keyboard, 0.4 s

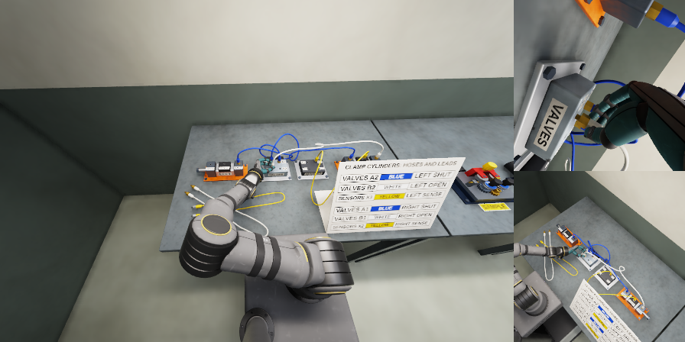R 68 617 479, 84 37 39, -42 -1 91, 8, tips 12 28 104, 18 48 105, 4 49 105. Base. Camera 1544, 0 81 59, 100 0 0

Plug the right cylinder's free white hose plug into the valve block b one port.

> f1 l1 x8
